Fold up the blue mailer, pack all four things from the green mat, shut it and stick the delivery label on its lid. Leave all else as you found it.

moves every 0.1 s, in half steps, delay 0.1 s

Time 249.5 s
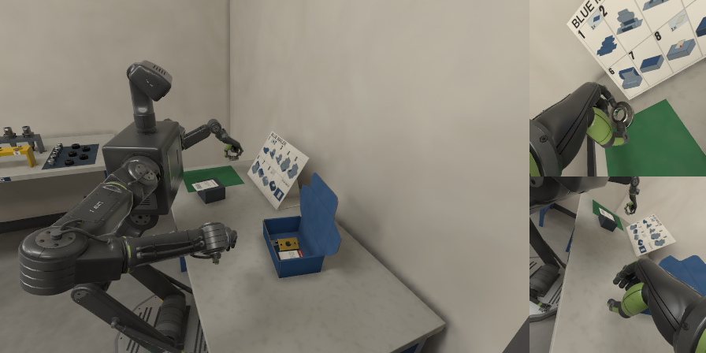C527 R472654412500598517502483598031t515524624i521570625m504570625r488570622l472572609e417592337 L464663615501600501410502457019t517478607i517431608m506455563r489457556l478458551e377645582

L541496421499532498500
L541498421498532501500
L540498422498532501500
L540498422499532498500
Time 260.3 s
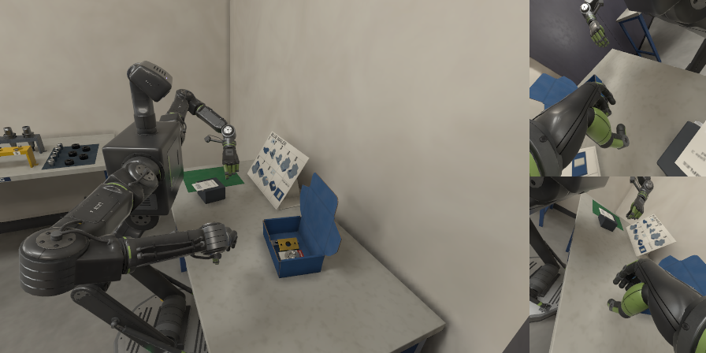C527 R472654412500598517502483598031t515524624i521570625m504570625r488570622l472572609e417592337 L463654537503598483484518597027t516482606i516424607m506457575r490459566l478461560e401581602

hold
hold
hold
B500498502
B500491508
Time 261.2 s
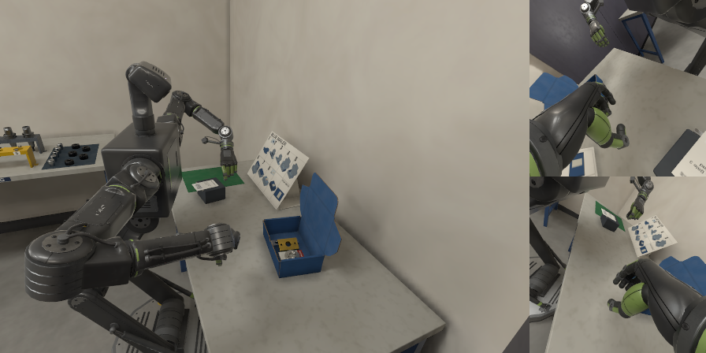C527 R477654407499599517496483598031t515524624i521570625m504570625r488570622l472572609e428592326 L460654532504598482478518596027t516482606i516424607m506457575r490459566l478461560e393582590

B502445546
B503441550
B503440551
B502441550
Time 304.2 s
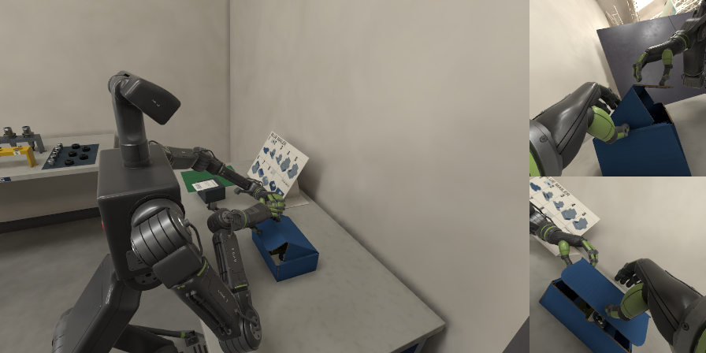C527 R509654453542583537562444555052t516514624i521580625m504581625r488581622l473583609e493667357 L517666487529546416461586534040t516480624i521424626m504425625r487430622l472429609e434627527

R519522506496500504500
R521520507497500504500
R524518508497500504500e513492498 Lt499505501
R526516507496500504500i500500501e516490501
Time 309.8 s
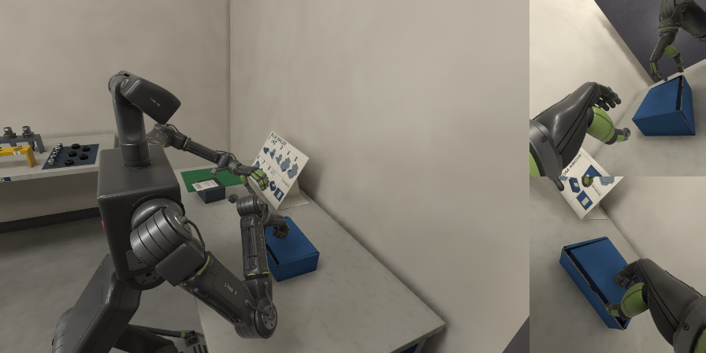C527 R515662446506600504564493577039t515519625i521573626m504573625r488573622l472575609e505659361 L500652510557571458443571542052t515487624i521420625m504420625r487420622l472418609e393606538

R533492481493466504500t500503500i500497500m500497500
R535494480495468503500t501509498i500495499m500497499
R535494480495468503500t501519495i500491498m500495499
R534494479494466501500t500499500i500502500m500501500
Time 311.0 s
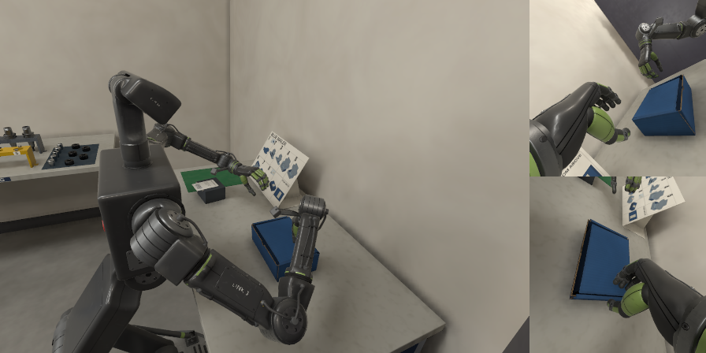C527 R537659434503600491493509599031t515523624i521570625m504570625r488570621l472572609e518642352 L500652510557571458443571542052t515487624i521420625m504420625r487420622l472418609e393606538

R535494480493468504500
R531494482494468501500
R518496487496480500500
hold
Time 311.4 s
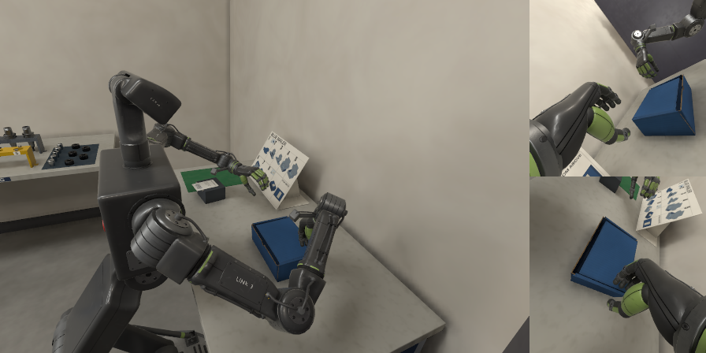C527 R544658431504599487470514594031t515523624i521570625m504570625r488570621l472572609e521638354 L500652510557571458443571542052t515487624i521420625m504420625r487420622l472418609e393606538

hold
hold
R499498498
hold
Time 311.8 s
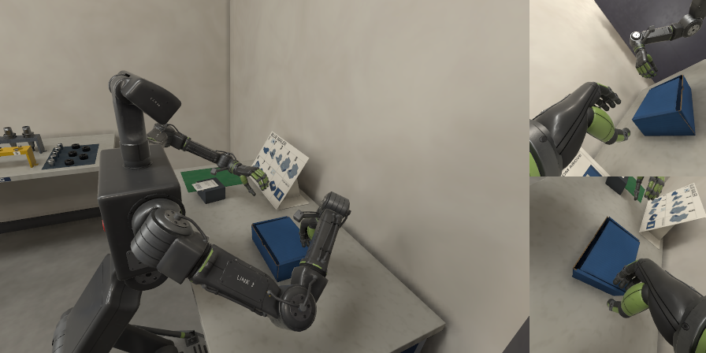C527 R544658430504599487469514594031t515523624i521570625m504570625r488570621l472572609e521638354 L500652510557571458443571542053t515487624i521419626m504420625r487420622l472418609e393606538

Li500499500
Lt500505501i501493501m500496501r500506498l500501500
Lt500514501i501487501m501487501r501523488l503517498
Lt501521499i502479499m501479500r502536469l506538483
Lt501519498i502482498m502479500r502532455l507541461
Lm501486499r502516459l503523457
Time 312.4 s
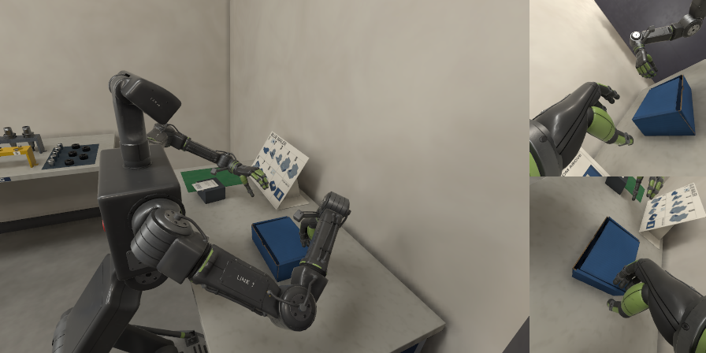C527 R544658430504599487469514594031t515523624i521570625m504570625r488570621l472572609e521638354 L500652510557571458443571542093t515507624i523398625m505400626r489456591l478456591e393606538

Ll501505470
Ll500499487
hold
Lr500500499 B499500504
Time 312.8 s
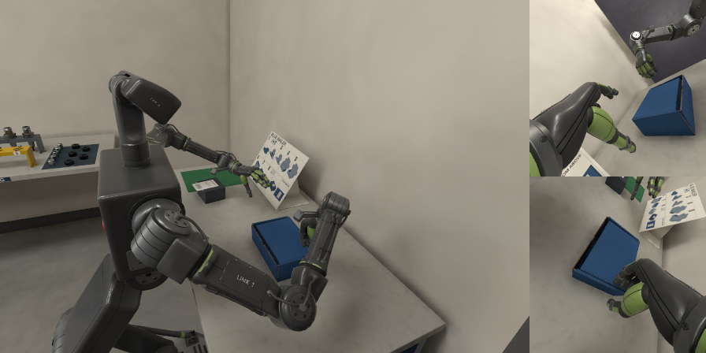C527 R544658430504599487469514594031t515523624i521570625m504570625r488570621l472572609e521638354 L500652510557571458443571542096t515512623i524394624m506393625r490460567l479461561e393606538

Ll500500499 B496499517
B491498535
B487497551
B485497560
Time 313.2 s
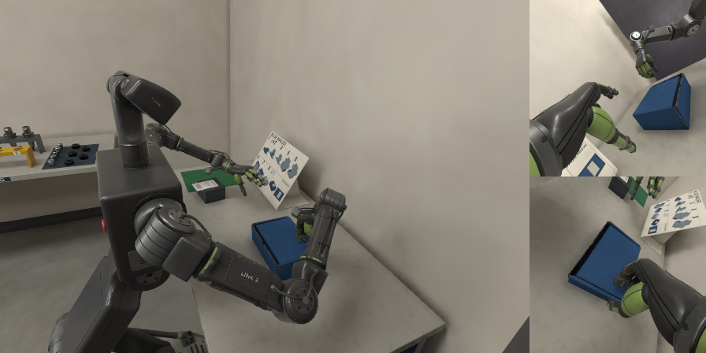C527 R539659440505599487461514591031t515523624i521570625m504570625r488570621l472572609e523638362 L488652515560571463440571537096t515512623i524394624m506393625r490460567l479461560e378606533

B485496563
B485496559
B487497550
B491498535
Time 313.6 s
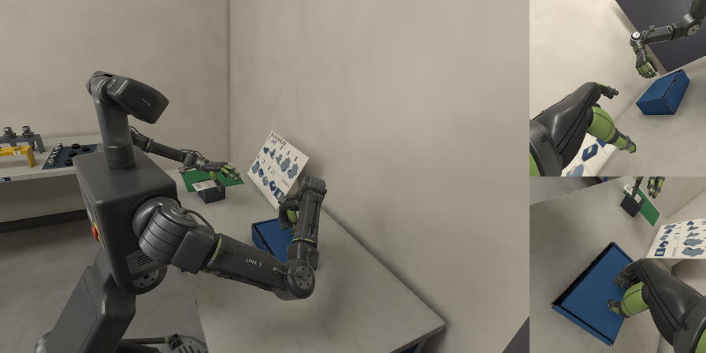C527 R526658456508599488445514583031t515523624i521570625m504570625r488570621l472572609e524638376 L463652521566571474434571526096t516512623i524394624m506393625r490460567l479461560e352606519

B496499517
hold
L502498499
hold
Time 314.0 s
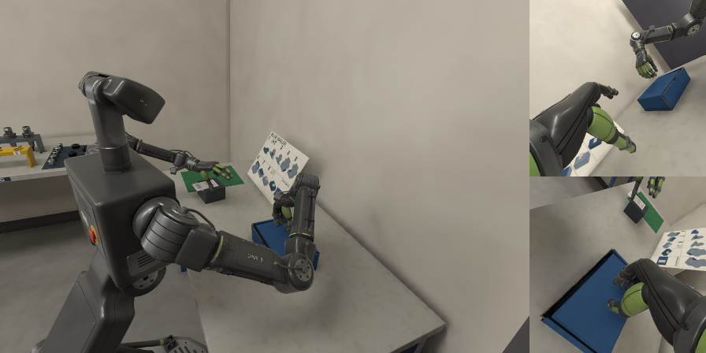C527 R524659458508599488443514581031t515523624i521570625m504570625r488570621l472572609e524638379 L459652522567571476433571524096t516512623i524394624m506393625r490460567l479461560e348606517

hold
hold
hold
hold
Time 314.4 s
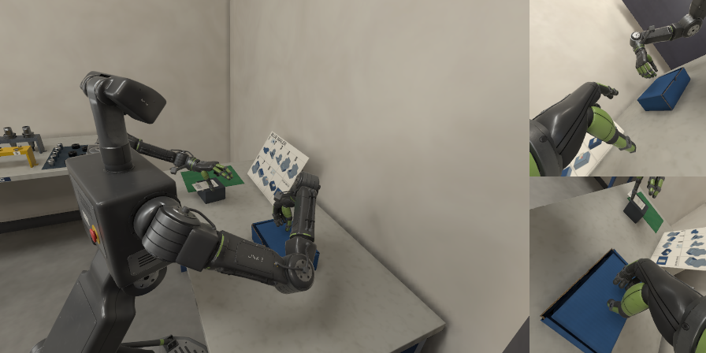C527 R524658458508599488443514581031t515523624i521570625m504570625r488570621l472572609e524638379 L458652522567571476434571524096t516512623i524394624m506393625r490460567l479461560e348606517

hold
L479498506499486503500t499486501i500509501m500510500
L457496517500472504500t499484501i500512501m500512500
L445496520501466506500t500486500i500513500m500512500
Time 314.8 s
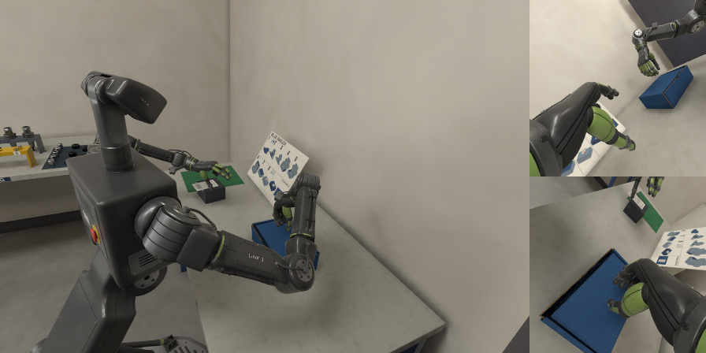C527 R524658458508599488443514581031t515523624i521570625m504570625r488570621l472572609e524638379 L454652524568572483430570517083t515501625i524403626m506402625r490460567l479461560e342605514

L447496519499466507500t500489500i500511500m500512500
L452498519499466507500t500486500i500512500m500512500
L453498521499468507500t500485500i500512500m500512500
L453496521499468507500t500488500i500511500m500512500
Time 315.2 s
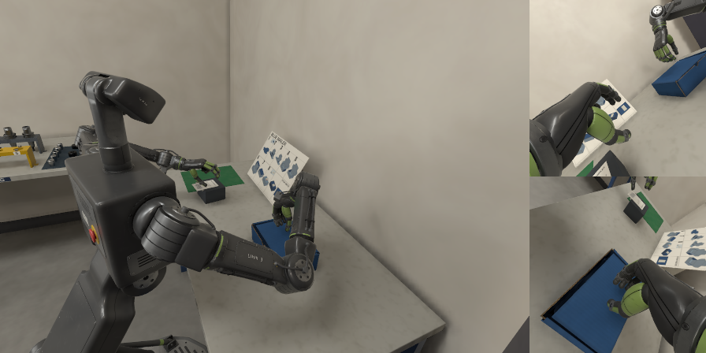C527 R524658458508599488443514581031t515523624i521570625m504570625r488570621l472572609e524638379 L442652530565576501424565496049t515483624i524420625m506418625r490460567l479461560e330602506

L451496522501466506500t500491500i500512500m500512500
L451496522501466506500t500499500i500505500m500511500
L454496520501468506500t500498500i500505500m500505500
L465496515500476504500t500501500i500501500m501500500
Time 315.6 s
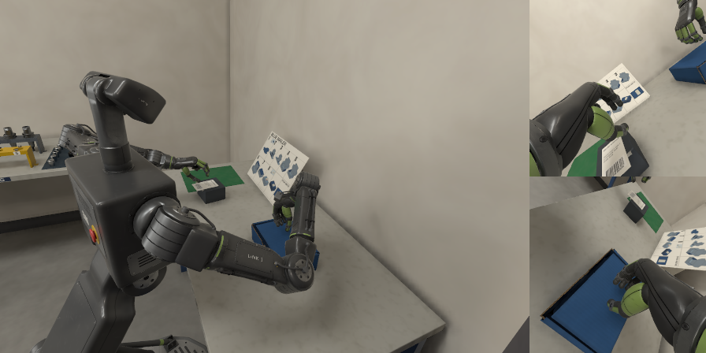C527 R524658458508599488443514581031t515523624i521570625m504570625r488570621l472572609e524638379 L433652536560578515425562479035t515478624i524428626m506429625r490460567l479461560e321600498

L475498508499482503500t501491499i500506499m500503499r500500498l500500499
L476498510502484504500t500497500i500502500m500502500r500500499
L477496512502486504500t501490498i499506499m500506499r500500499
L478498509500486504500t500501500i500499500m500501500r500500501
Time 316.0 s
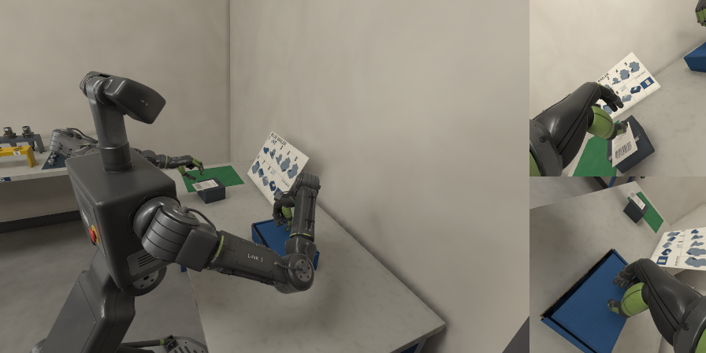C527 R524658458508599488443514581031t515523624i521570625m504570625r488570621l472572609e524638379 L426652539555580523426560469023t516471623i523433625m506433625r490460565l478461559e317604492

L476498505500484504500t500503500m500499500e477584449
L475496508499480503500
L469496513499480503500
L450496525499484503500
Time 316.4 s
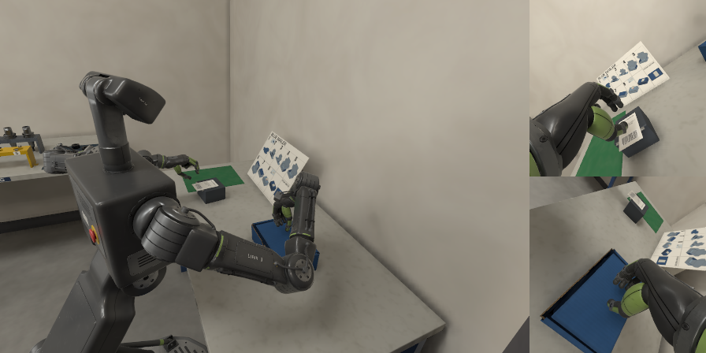C527 R524658458508599488443514581031t515523624i521570625m504570625r488570621l472572609e524638379 L421652542550582528429558459029t515475624i524431625m506431625r490460566l478461559e313621482

L438498533501488502500
L459498520
hold
L499494498
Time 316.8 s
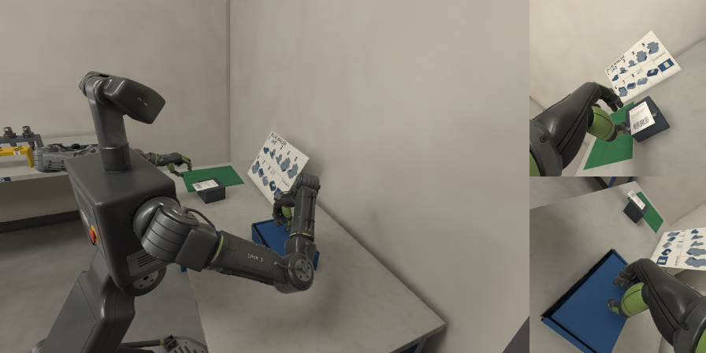C527 R524658458508599488443514581031t515523624i521570625m504570625r488570621l472572609e524638379 L412652546548582531431557456029t515475624i524431625m506431625r490460566l478461559e310614480

hold
hold
hold
L499502498502500499500
L500522496506500490500
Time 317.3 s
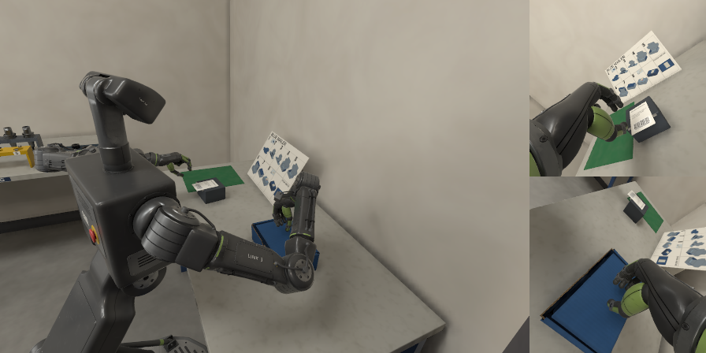C527 R524658458508599488443514581031t515523624i521570625m504570625r488570621l472572609e524638379 L412652546548582531431558456029t515475624i524431625m506431625r490460566l478461559e310614480

L499542494513500480500
L497552490515502477500e504502509
L497550490517502476500e518458549
L496548493515500477500e543426592
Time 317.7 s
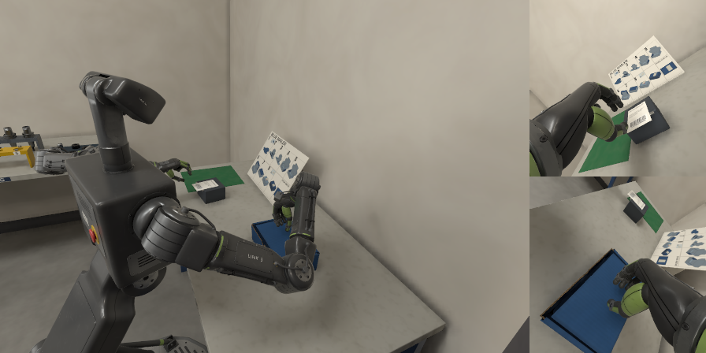C527 R524658458508599488443514581031t515523624i521570625m504570625r488570621l472572609e524638379 L413661546559571537440570462029t515475624i524431625m506431625r490460566l478461559e312613483

L496546497514500478500e568432611
L498548496514500478500e591464611
L500550496515500477500e604500602
L508538498513500482500e589522572
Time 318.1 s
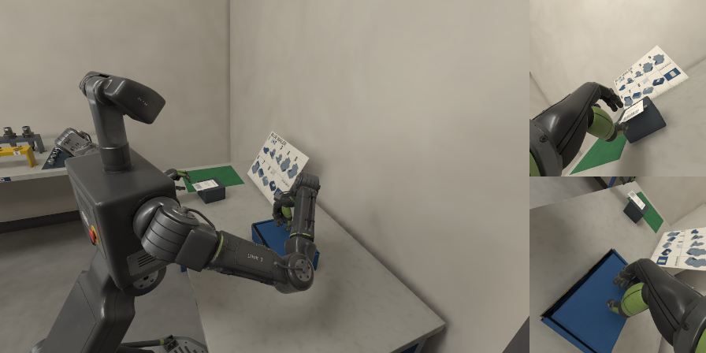C527 R524658458508599488443514581031t515523624i521570625m504570625r488570621l472572609e524638379 L412671546570556544453583470030t515475624i524431625m506431625r490460566l478461559e330604506

L521518505e551522535
L529500513e522514514
L529496514e515512508
L528498515e515512508
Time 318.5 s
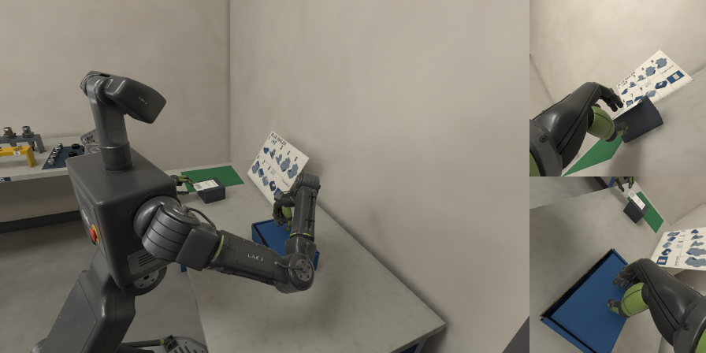C527 R524658458508599488443514581031t515523624i521570625m504570625r488570621l472572609e524638379 L416676548573550547458587473030t515475624i524431625m506431625r490460566l478461559e337608511

L528500515e512512505
L521500512
L509498505
hold
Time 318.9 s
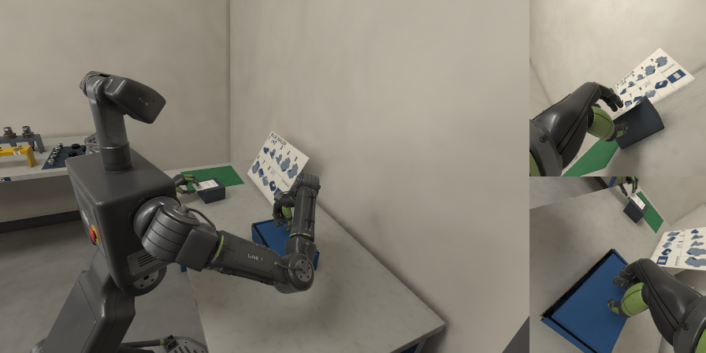C527 R524658458508599488443514581031t515523624i521570625m504570625r488570621l472572609e524638379 L421676551573550547457586473030t515475624i524431625m506431625r490460566l478461559e339609512

hold
hold
Li499500500m499500500
Lt501487501i498507500m497507501
hold
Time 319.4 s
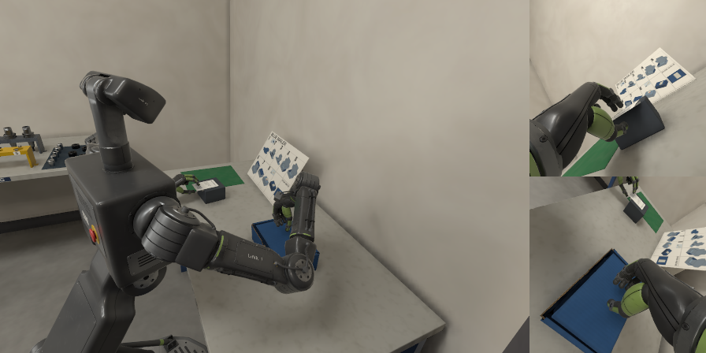C527 R524658458508599488443514581031t515523624i521570625m504570625r488570621l472572609e524638379 L421676551573550547457586473021t516470625i522434625m504434626r490460566l478461559e339609512

Lt501487500i499507500m499508500
Li499507500m500510498
Li499507500m501510498
Lt500499500i499507499
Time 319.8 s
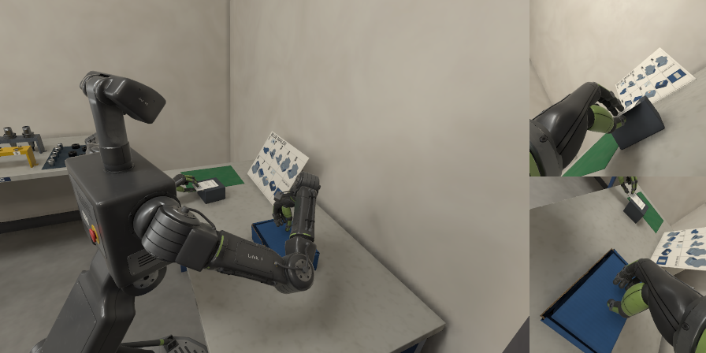C527 R524658458508599488443514581031t515523624i521570625m504570625r488570621l472572609e524638379 L421676551573550547457586473003t516461624i521442625m504444625r490460566l478461559e339609512

Li500506499m500505499
Li500505499m500508497
Lt499498499i500507498m500510495
Lt499497499i500509497m501512494
Lt499496499i499509497m501512493
Lt499493498i499508497m502511493
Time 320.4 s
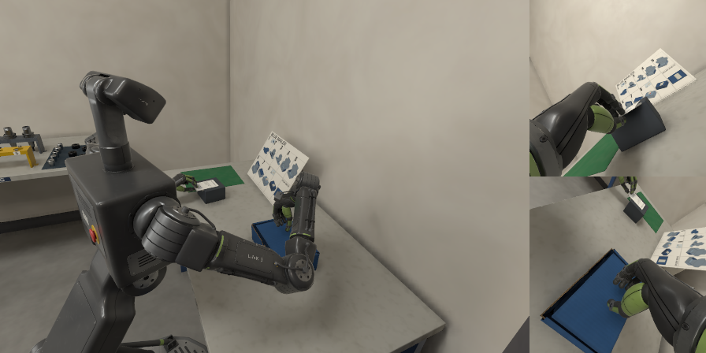C527 R524658458508599488443514581031t515523624i521570625m504570625r488570621l472572609e524638379 L422675551573550547458587474000t516463625i521449624m503448624r490460566l478461559e339609512

R503498492500502500500 L496500496t499491497
R526498463500512500500 L485488487t499488496i499504498m501509494
R550498430500524500500 L472474480
R564496413502530499500 L465460475
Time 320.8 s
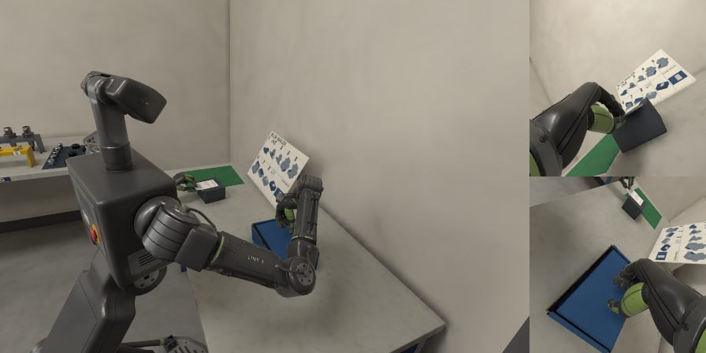C527 R530659451507599487451514586031t515523624i521570625m504570625r488570621l472572609e525638371 L420673550573550547458586473000t514462625i520450624m504452621r490460566l478461559e336607510

R562496409502528499500 L469452478t499497499i501497500m499494504
R564498413500524500500 L478450482i503496500m500489506
R560500423498518501500 L483452488t500496499i503495500m501487506
R539498452498510501500 L484452490t500496500i502497501m501494503
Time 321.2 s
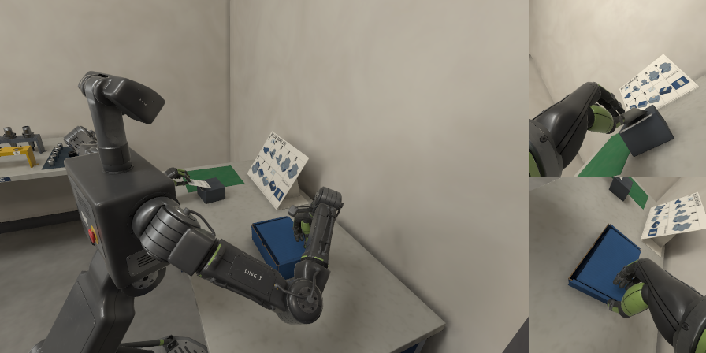C527 R543658433505599487467514593031t515523624i521570625m504570625r488570621l472572609e526636354 L413663546573550547457586473000t514459624i522446624m504443626r490460566l478461559e324602501

R513498482e500496487 L483450488t501498500i499501501m500503499e466474463
Re500502500 L480450487t500501500i498503500m500507497e469474464
L482452487t500504501
L483448488t500505501i498505499m500505497
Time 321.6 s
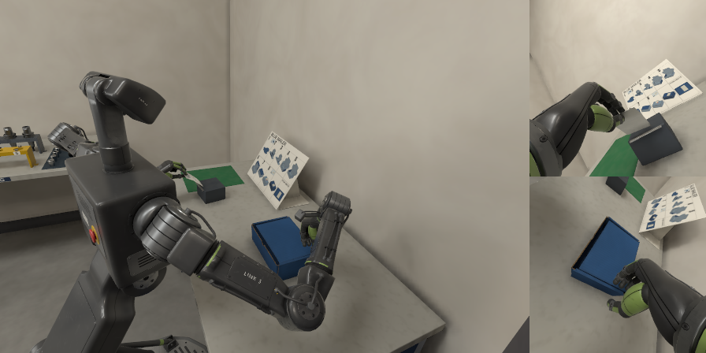C527 R545658431504599487468514594031t515523624i521570625m504570625r488570621l472572609e526636352 L410653544573550547457586473000t514460624i521446625m504446625r490460566l478461559e317597493

L490452485t500505500i499505498m500505497
L528470471i500502499m500502499
L569486455500502500500t501500499i501499500m500499500
L591494448500504500500t502496499m500498501
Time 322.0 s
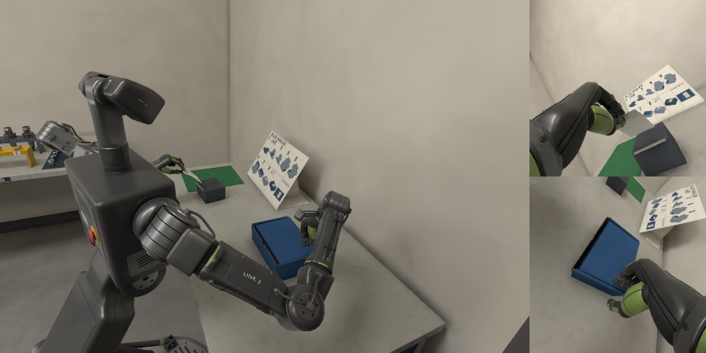C527 R545658431504599487468514594031t515523624i521570625m504570625r488570621l472572609e526635353 L415646538573550546457586473000t514464624i521450623m504449623r490460566l478461559e315596491

L591494450500504500500t502492499
L591496448500504500500t502491500
L591494448500504500500t502491499
L590494447498504501500t502492499i499501500m500501500
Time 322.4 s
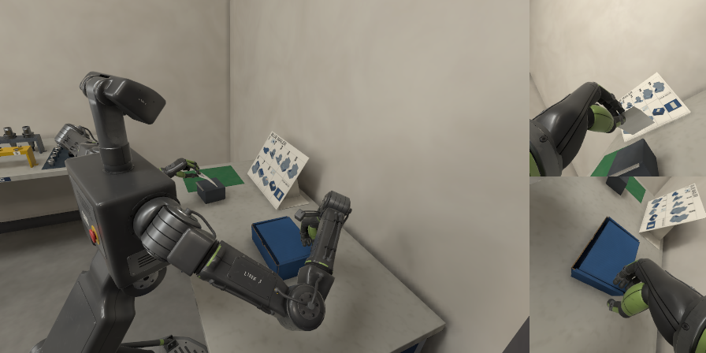C527 R545658431504599486468514594031t515523624i521570625m504570625r488570621l472572609e526635353 L435646527574551544456586474000t515459625i521446625m504447624r490460566l478461559e325602502

L588494448i499503499m500502500
L588494448501504502500t501496498i499506498m500504499e585530558
L591494448501504502500t500499498i499509497m500505499
L591494448500504500500t499504499i499510496m500506498
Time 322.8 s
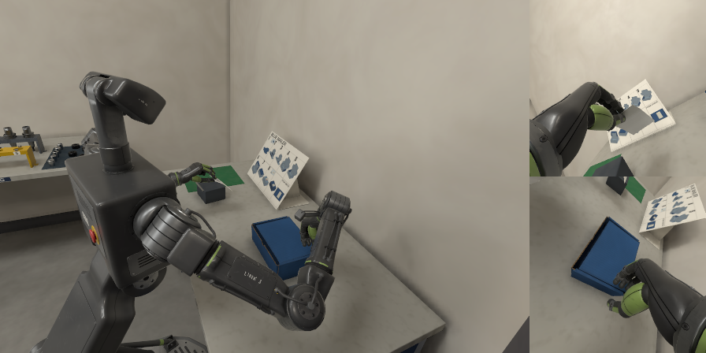C527 R545658431504599486468514594031t515523624i521570625m504570625r488570621l472572609e526635353 L455645516575552541454585475000t515460625i520448625m504448624r490460566l478461559e343608514

L588496448500504500500
L589494449500504500500
L588494448t501494499i503494502m500494500
L588494448498504501500t501490499i503490503m501493500e614522515
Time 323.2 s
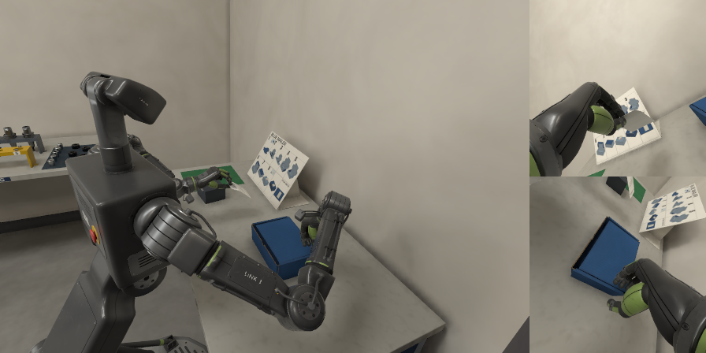C527 R545658431504599486468514594031t515523624i521570625m504570625r488570621l472572609e526635352 L474644505576553539453585476000t515464625i520452623m504451623r490460566l478461559e366616521

L589494449t502487498i504489503m501493500e615516508
L589494449501504502500t501489499i502493502m500498501
L588494448501504502500t500494499i499502500m499503501
L586492448500504500500t499500500i496510498m499508500
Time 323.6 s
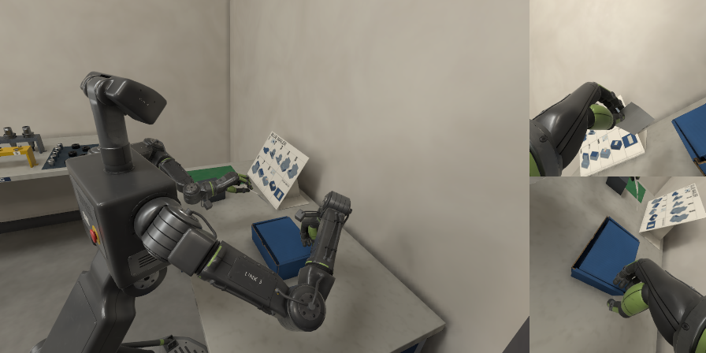C527 R545658431504599486468514594031t515523624i521570625m504570625r488570621l472572609e526635352 L494644494576554537451584477000t516455624i523440626m504444625r490460566l478461559e390619521

L585496447498504501500t498507499m499508500e599512475
L580500440498504501500t498508499m500509498e598512467
L574500432500504500500t498507498m501507496e592514461
L562508422t499505498m502502497e588522452
